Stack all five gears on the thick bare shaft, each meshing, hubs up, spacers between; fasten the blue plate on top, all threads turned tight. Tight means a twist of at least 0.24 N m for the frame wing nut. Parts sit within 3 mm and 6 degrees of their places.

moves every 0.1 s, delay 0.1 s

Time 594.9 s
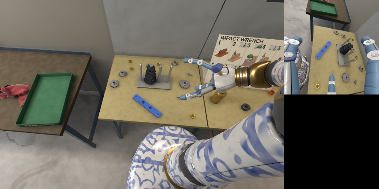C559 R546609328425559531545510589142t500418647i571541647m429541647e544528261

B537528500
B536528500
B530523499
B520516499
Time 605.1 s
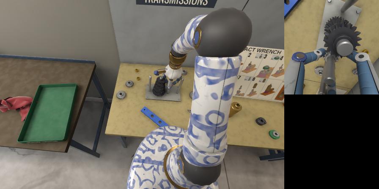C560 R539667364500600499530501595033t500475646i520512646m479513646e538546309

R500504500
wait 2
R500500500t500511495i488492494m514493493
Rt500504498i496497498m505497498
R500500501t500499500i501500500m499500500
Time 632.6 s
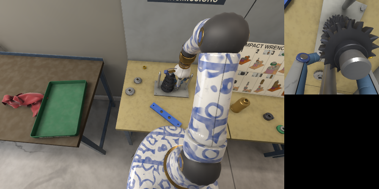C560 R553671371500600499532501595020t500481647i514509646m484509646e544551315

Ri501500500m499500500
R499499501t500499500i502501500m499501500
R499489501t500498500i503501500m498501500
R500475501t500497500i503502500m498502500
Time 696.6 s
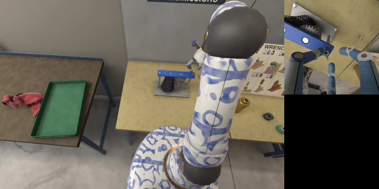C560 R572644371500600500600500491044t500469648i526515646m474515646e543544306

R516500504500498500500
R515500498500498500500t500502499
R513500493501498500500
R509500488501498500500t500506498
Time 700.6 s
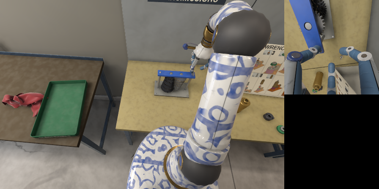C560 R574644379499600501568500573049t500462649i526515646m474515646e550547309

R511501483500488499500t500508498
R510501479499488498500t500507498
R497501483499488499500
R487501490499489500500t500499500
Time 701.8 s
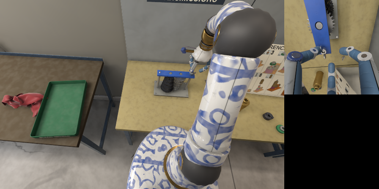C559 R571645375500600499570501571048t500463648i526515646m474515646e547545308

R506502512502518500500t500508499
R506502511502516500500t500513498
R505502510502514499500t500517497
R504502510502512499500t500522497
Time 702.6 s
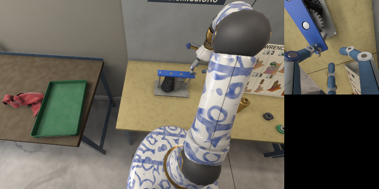C559 R575645376499600498586502552054t500455649i526515646m474515646e548546310

Rt500536490
Rt500538489
Rt500539487
Rt500539486
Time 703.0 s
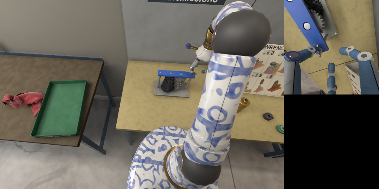C559 R575645376498600498586502552052t500458649i526515646m474515646e548546310

Rt500539486
Rt500539485
Rt500539485
R503501512503502498500
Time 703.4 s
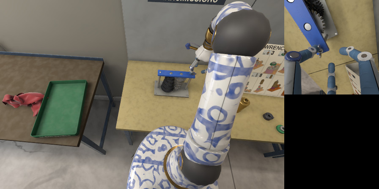C559 R574645376498600498586503552050t500460648i526515646m474515646e548546310

R496501509503495499500
R489501506503486499500t500538485
R488501504503480499500
R490500504502476499500
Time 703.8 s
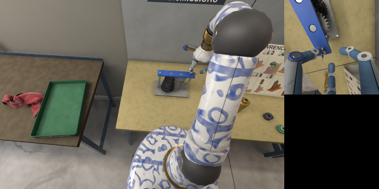C559 R570645374499600499576502565041t500474646i526515646m474515646e547544307

R493499508502476500500t500522488
R496498512502480500500t500518490
R500498516501488500500t500515491
R502498518501496500500t500515492
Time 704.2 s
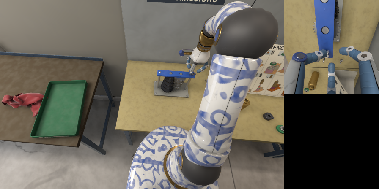C559 R568646374500600499551501586038t500478644i526515646m474515646e548544307

R504499518502501500500t500516493
R504499517502503500500t500518493
R504500516502504500500
R503501515
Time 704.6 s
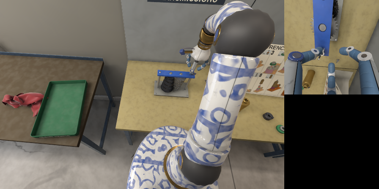C559 R569645377499600499550502587046t500466647i526515646m474515646e549546310

R502501513502503500500t500527490
Rt500529490
Rt500531489
Rt500532488
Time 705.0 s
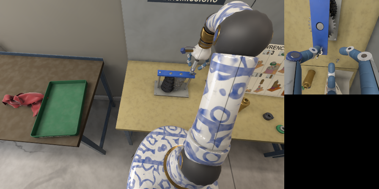C559 R570645378499600498551502586048t500464648i526515646m474515646e549546310

R499501510t500533488
R496501504t500534487
R493501499
R492501496
R493500497
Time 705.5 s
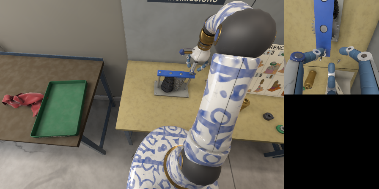C560 R568646374499600499551501586038t500478645i526515646m474515646e548544307

R496499500t500519490
R498498504t500514492
R499497508t500510494
R500497511t500507496
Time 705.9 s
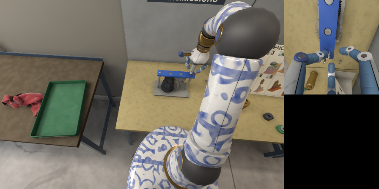C560 R567646373499600500552501586035t500482643i526515646m474515646e547543306

R501498512t500506497
R502498513t500506497
R502498514501502500500t500507497
R502499514501503500500t500509496
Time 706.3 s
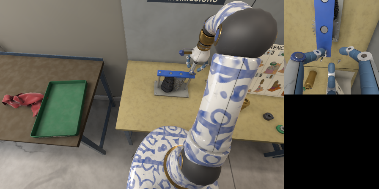C560 R568645376499600499552501586042t500472646i526515646m474515646e548545308

R503500513501504500500t500511496
R503500513502504500500
R503500512502504500500
R502501511502504499500t500519494
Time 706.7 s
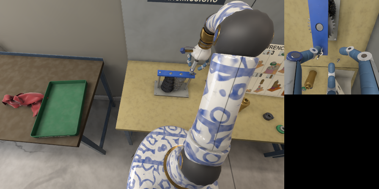C559 R570645378499600499554501584048t500463648i526515646m474515646e549546309

Rt500522493
Rt500524493
Rt500526492
R500501509502502500500t500527492
R499501508t500529491
R496501503t500530490
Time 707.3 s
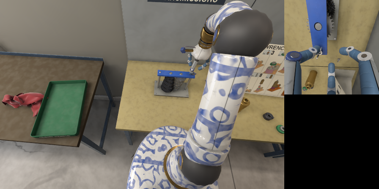C559 R570645378499600499555501583048t500463648i526515646m474515646e549546309

R493501498t500530490
R493501497t500528490
R495500498
Rt500518492
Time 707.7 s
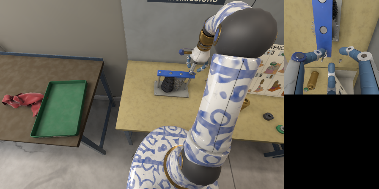C560 R568646374499600500556500583037t500479645i526515646m474515646e547544306

R498499504t500513493
Rt500510494
Rt500508495
Rt500504497i502501500m498501500
Rt500501498i503502500m497502500
Rt500499498
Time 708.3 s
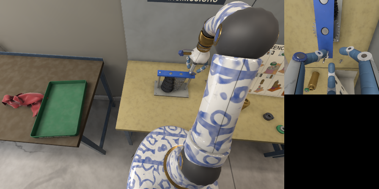C560 R567646374500600500556500583039t500479644i526515646m473515646e547543305

Rt500498499
Rt500497500
Rt500496501
Rt500496502
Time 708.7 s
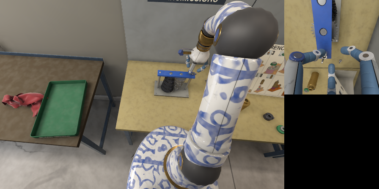C560 R567645374500600501556500583045t500474644i529516646m471516646e547543305

Rt500494502
Rt500495502
R501499501
R502499504t500498501
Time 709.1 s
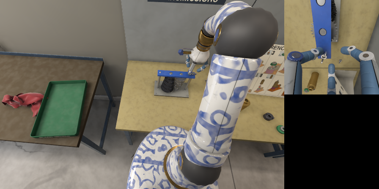C560 R567645375500600501557500582049t500468646i529516646m471516646e547544305

R503500506
R503500507
R504500507
R505500508500501500500
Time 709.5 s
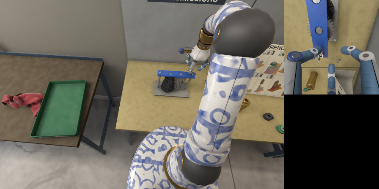C560 R569645377499600501557500582052t500464647i529516646m471516646e548545308

R506500508500502500500
R506500506500503500500t500505499
R505501504t500508498
Rt500511498
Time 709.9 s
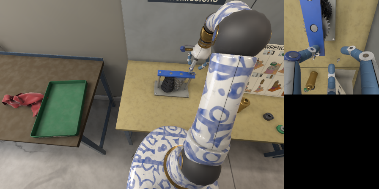C560 R570645379499600500559501581056t500459648i529516646m471516646e549547310

R503500503501501499500t500513497
Rt500515497
Rt500517497
Rt500518496
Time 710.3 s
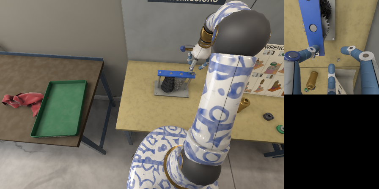C560 R570645379499600500559501580055t500459648i529516646m471516646e549547310

Rt500519496
Rt500520495
R504500503501502500500t500521495
R507500502501508500500
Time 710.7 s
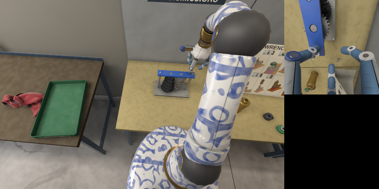C560 R570645379499600500560501580054t500462648i529516646m471516646e549547310

R510500502501512499500t500521494
R512500503501514499500t500522494
R514500503501514499500t500523493
R514500502501513499500t500524493
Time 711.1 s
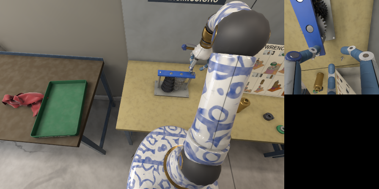C560 R572645379498600500574501567054t500461648i529517646m471516646e549547310

R514500502501511499500
Rt500527491
Rt500529491
Rt500530490
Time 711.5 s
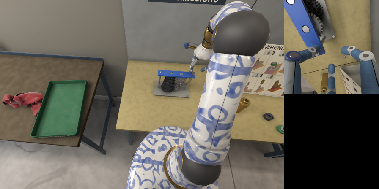C560 R574645378498600500580502560055t500460648i529517646m471516646e549547310

Rt500531489
R510500503501501498500t500532488
Rt500533488
R511500504t500534487
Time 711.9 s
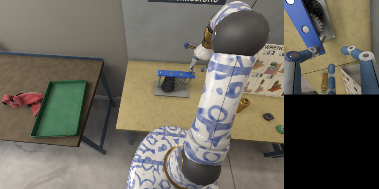C560 R574645378498600500581501559054t500461648i529517646m471516646e549547310

R512500504501501499500t500534487
Rt500535486
R512500503501501498500
R512500503501501498500
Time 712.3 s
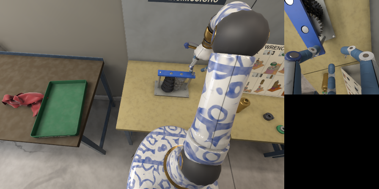C560 R574645378498600500582502558054t500462647i529517646m471516646e549547310

R513500503t500535486
R513500503501501499500
Rt500535485
hold
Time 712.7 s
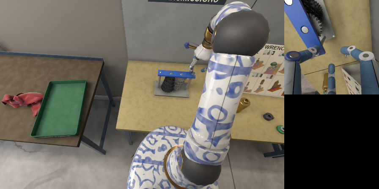C560 R574645378498600500582502557054t500462647i529517646m471516646e549547310

hold
Rt500535485
R511499503501501498500t500532486i503502500m497502500
R508499500501505498500
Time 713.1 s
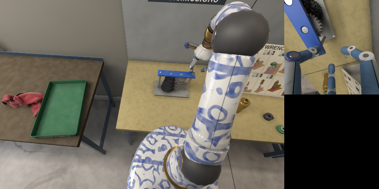C560 R574645378498600500583502556054t500463647i529517646m471517646e549547310

R504499497501509498500
R501499495501513499500t500530487
R500498495501513499500t500527488
R502498498501508499500t500523490
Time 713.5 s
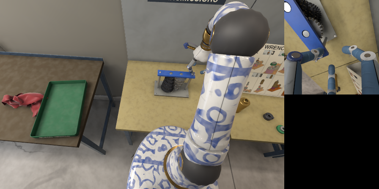C560 R571646375499600500591501542050t500473644i532518646m468518646e546545308

R504497500t500518492
Rt500516493
R506497501500500500500t500513494
Rt500511495
R505497501t500510496
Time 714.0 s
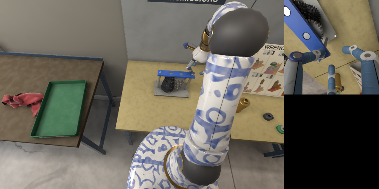C560 R571646375499600500592500540050t500474644i532518646m468518646e546545308

R503497500500503500500t500502501i496498500m504498500
R501497497500509500500t500497502i492495500m508495500
R498498494500514500500t500496502i490494500m510494500
R496499493500516500500i490494500m510494500
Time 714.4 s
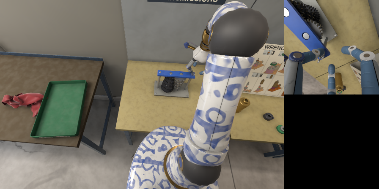C560 R571645374500600500595500532045t500471646i527516647m473516646e545544307

R495500494500515500500t500499500i493496500m507496500
R495500495500512500500t500506499i497498498m503498498
R497499496500509500500t500501500i499500500m501500500
R498499498500505500500t500505500i497498500m503498500
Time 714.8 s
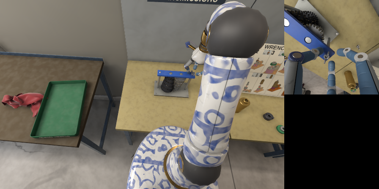C560 R569645372500600501599500512032t500472646i519511646m481511646e543543305

Rt500509501i498499501m502499501
R500500500i497498500m503498500
Rt500503499i495497498m505497498
Rt500501500i499500500m501500500
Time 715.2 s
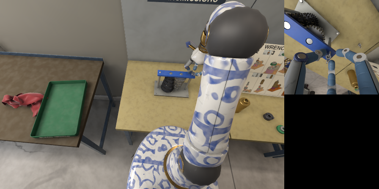C560 R569645372500600501600500510023t500480647i517510646m483510646e542543305

Rt500503499i498499499m502499499
Rt500508497i494496497m506497497
Rt500512495i489493494m511493494
R500500500500503500500t500499501i501500501m499500501
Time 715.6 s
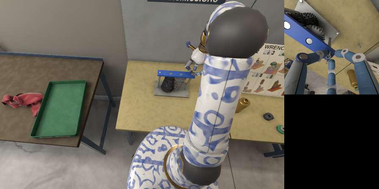C560 R569645372500600501600500510014t500484645i512507644m487507644e542543305

R501500500500510500500t500496502i506503503m495502503
R502500499500515500500m494502503
R502500499500516500500t500497501
R501500499500515500500t500499501m499501501
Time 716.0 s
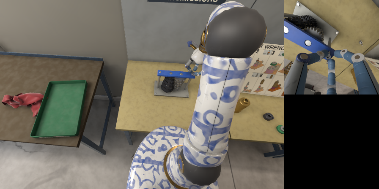C560 R569645371499600500600501494020t500481646i515508646m484509646e542543305

R501500499500513500500
R501500499500511500500t500501500
R501500500500510500500
R501500500500509500500
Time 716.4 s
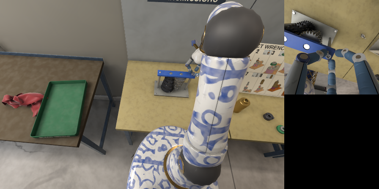C560 R570645371499600501597501476022t500480647i516509646m484510647e541543306

R501500500500509499500t500502499m499498500
R501500499500509499500e494501502
R501500500500509500500t500504498m499497499
R501500500500510500500m498497499
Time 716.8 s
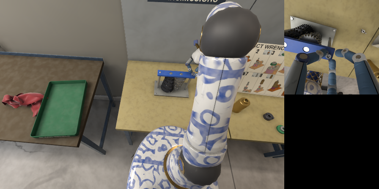C560 R570645371500600500593500463023t500479648i516509646m486511647e539544306

R501500500500510500500t500505498
R501500500500509500500t500506498m496495500
R502500501500507500500t500507498m495495501
R502500501500505500500t500506498i498500500m498494500
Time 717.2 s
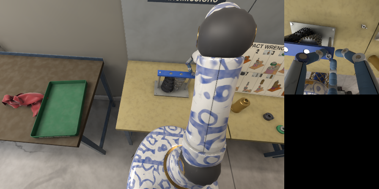C560 R570645370499600500588501452023t500478648i516509646m488513646e538544306

R500500500500499500500t500508497i494497498m502493498
Rt500511496i491495496m505491496
Rt500510496
hold
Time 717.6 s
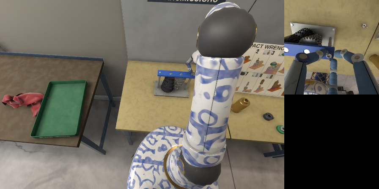C560 R570646370499600500588501452016t500479647i510506644m490512645e539544306

hold
R501499502500492500500t500508496i501500500m503494497
R501499503500483499500t500503498i506503502m498497500
R501498503500479499500t500496499i513507503m491502501
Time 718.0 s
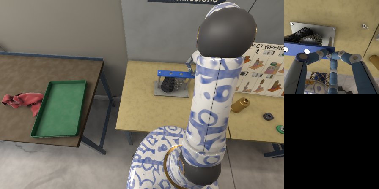C560 R570646370499600500591501459013t500480647i508504642m491511644e539544306

R501497503500480500500t500493500i515509504m486504503
R500491502500488500500t500493500m488503502
R501485501502495499500
R506480501510493497500t500498500
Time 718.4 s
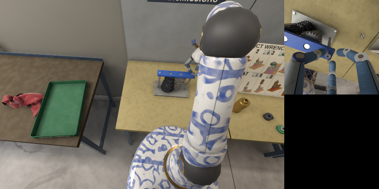C560 R570643371500600500598500481035t500473646i522513646m478513646e540542304

R514480503519487494500
R528488508523483489500
R541501513522480485500
R544519515517477482500
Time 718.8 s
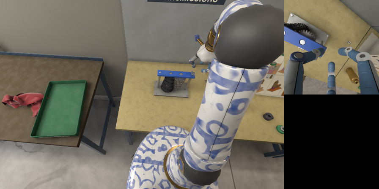C560 R579637375509596528600491500038t500472646i523513647m477513646e544536293

R541532514511475481500
R534542512503473482500
R530547510496472484500
R526550510489472488500
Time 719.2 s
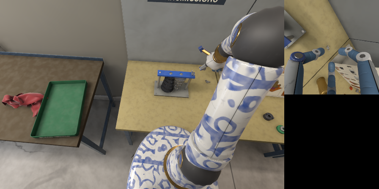C560 R595650381519588544588465533038t500472646i523513647m477513646e556542302

R525551511483473492500
R522549510478475499500
R519544508475478504500
R514534506475481507500
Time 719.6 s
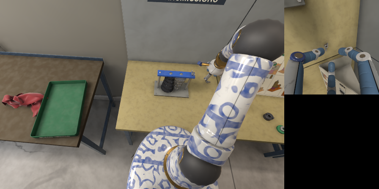C560 R605672385511596525564474572038t500472646i523513647m477513646e568561318

R507524504478485508500
R503512502487492506500
hold
R500499500
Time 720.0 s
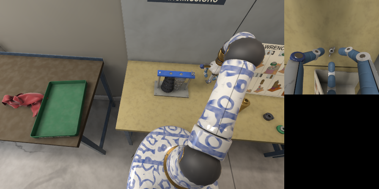C560 R608680386499600501551500586038t500472646i523513647m477513646e574574325

R500500500500500500500
R500500500
hold
hold
